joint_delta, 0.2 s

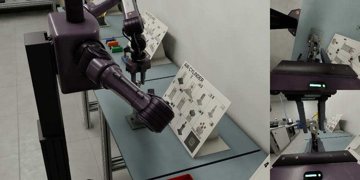R joints 62 61 -119 116 18 37 47, 321 -5 179, 0 100 1, 100 0 0, 15. L joints 115 13 -104 122 -70 16 124, 320 -4 228, 0 0 -100, 97 26 0, 39. Torso joints 826. Base. Camera -108 -1211 966, 28 81 -52, 95 -32 0

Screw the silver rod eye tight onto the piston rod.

R501500499501498499500485 L488502509499487495597461 B500500500
